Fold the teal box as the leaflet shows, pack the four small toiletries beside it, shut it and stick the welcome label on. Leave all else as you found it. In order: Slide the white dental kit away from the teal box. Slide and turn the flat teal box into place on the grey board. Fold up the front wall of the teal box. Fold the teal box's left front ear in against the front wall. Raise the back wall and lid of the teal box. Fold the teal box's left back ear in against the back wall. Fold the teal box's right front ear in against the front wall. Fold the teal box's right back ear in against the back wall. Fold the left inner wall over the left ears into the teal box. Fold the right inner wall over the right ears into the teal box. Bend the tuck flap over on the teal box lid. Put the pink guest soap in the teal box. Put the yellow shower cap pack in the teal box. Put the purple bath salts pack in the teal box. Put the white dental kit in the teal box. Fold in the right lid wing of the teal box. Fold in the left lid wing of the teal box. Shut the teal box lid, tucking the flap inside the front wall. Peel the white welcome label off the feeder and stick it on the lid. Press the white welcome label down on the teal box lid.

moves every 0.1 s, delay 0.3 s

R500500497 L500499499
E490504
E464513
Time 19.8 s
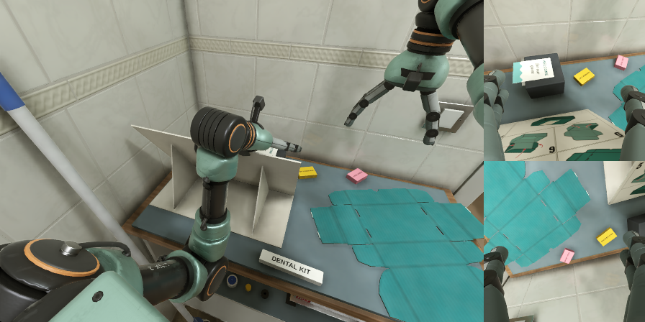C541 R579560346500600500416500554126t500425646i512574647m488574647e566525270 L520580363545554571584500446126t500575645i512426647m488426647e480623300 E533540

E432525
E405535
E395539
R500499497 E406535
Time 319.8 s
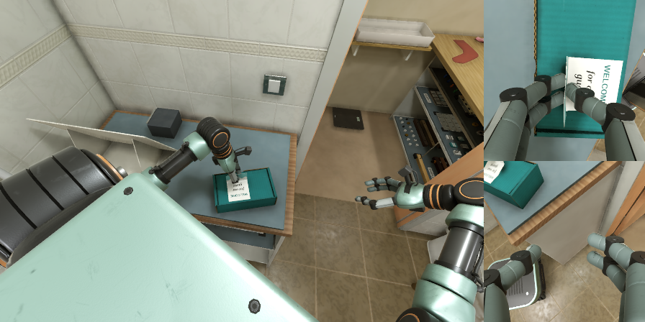C555 R597647323447572544573512567052t500465645i512534646m488534646e580615234 L497664349524597503516500401000t500509645i512495646m488495646e425620294 E538554

hold
L500500497503499503500t500494498i500505498m500503499
L500502496506499505500t500498499i500502499m500501499
L501503494509499507500t500501500i500499500m500499500
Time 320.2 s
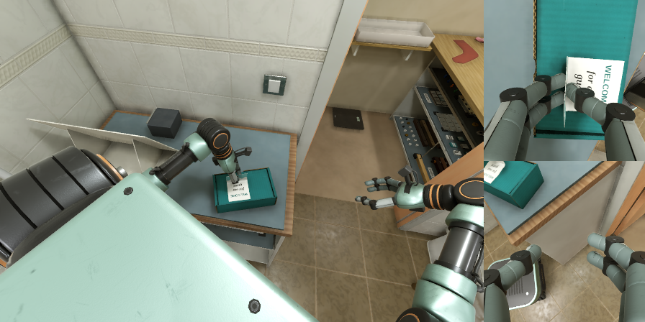C555 R597647323447572544573512567052t500465645i512534646m488534646e580615234 L498665349524597504515500401000t500509645i512495646m488495646e426620293 E538554

L501504493510500508500t500502500i500497500m500498500
L501505494509500508500t500503500i500496500m500497500
L501507495508499506500t500504500i500494501m500496500
L500509497505499504500t500512500i500482501m500487500
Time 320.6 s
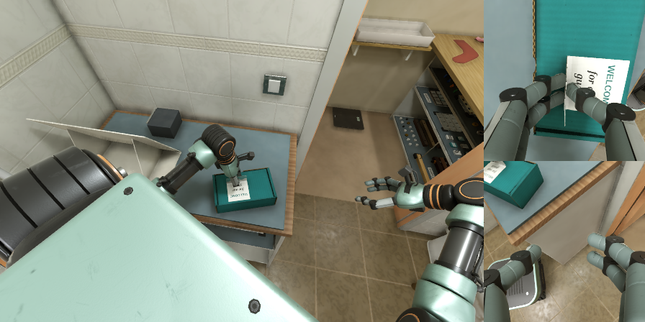C555 R597647323447572544573512567052t500465645i512534646m488534646e580615234 L498666348516598513516511402000t500510645i512495646m488494647e430624288 E538554

L499509499t500520500i500470502m500479500
L499507501t500524500i500456502m500475500
L498506502499500500500t500517500i500458502m500481500
Lt500516501i500467498
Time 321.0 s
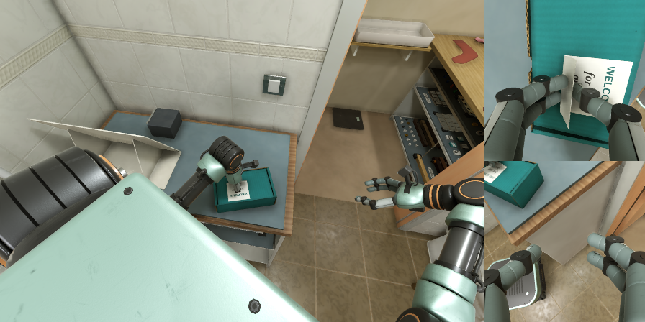C555 R597647324447572545573512567052t500465645i512534646m488534646e580616235 L498668347509597523516521403010t500517645i512495642m488487647e439628278 E538554

Lt500520503i500473497
Lt500523504i500475497
Lt500500501i500482500m500480500
Lt500499500i500481499m500479500
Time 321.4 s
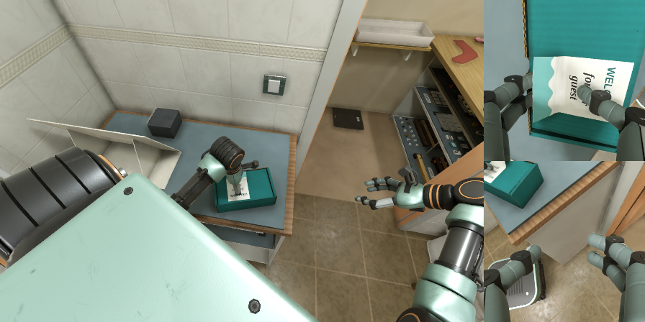C555 R597647324447572545573512567052t500465645i512534646m488534646e580615235 L498669347509597521516519403040t500523642i512466646m488466647e439628278 E538554

Li500492501m500481500
L499503499i500493501m500487500
Li500494501m500490499
Li500494501m500491500
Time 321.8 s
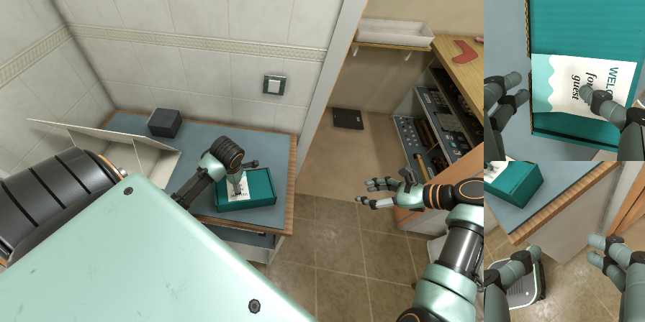C555 R597647323447572545573512567052t500465645i512534646m488534646e580615235 L498669347509597521516520403061t500524642i512444645m488448647e439628278 E538554

Li500494500m500493499
Li500496500
hold
hold
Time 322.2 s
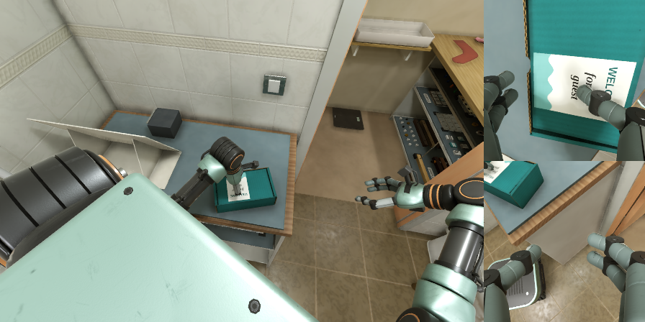C555 R597647323447572545573512567052t500465645i512534646m488534646e580615235 L498669347509597522516520403070t500522641i512435646m488436647e439628278 E538554

L499494500t500503505i500511501m500509500
L500487499499500500500i500514501m500512500
L505488494493500502500t500501504i500514501m500512500
L509494487487499504500i500512500m500512500
L512497484483499505500t500499500i500512500m500512500
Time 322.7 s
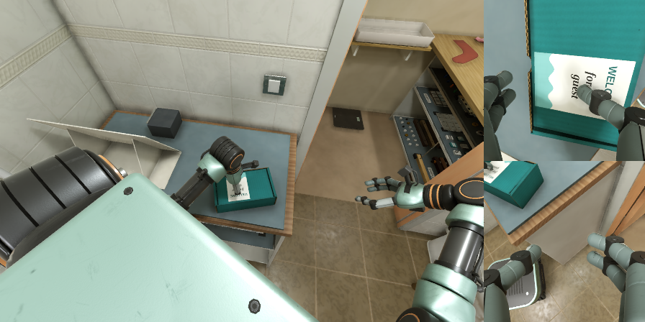C555 R597647323447572545573512567052t500465645i512534646m488534646e580615235 L498669347508597522516520403071t500523642i512434646m488435647e439628278 E538554

L512498484484500505500i500511500m500512500
L508498490490500504500i500512500m500512500
L502500496i500512500m500512500
L499505498i500512500m500512500
